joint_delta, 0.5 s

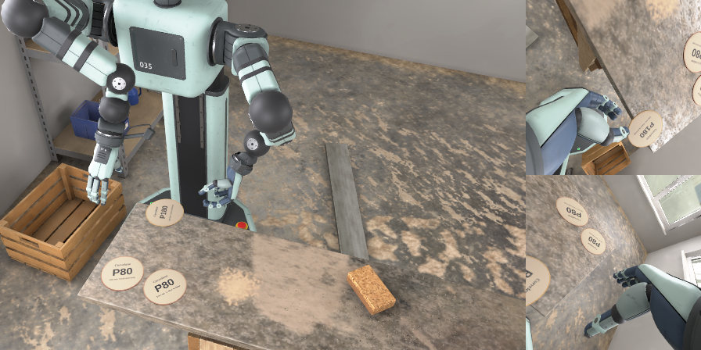R joints 119 0 61 120 68 11 25, 401 -23 118, -17 -8 -98, 99 -2 -17, 81, tips 13 -10 103, 18 89 104, 3 90 105, -11 90 102. L joints 99 24 -27 143 -73 27 37, 296 183 44, 45 -84 -30, -7 -37 93, 22, tips 13 -22 105, 20 -56 105, 5 -56 105, -8 -34 55. Torso joints 664. Camera 1178 523 1002, -72 -15 -68, -27 96 6

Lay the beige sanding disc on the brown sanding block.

R500502501500502499498500i500500500m500500500 L337592722440535574573501t500500500i500500500m500500500r500500499
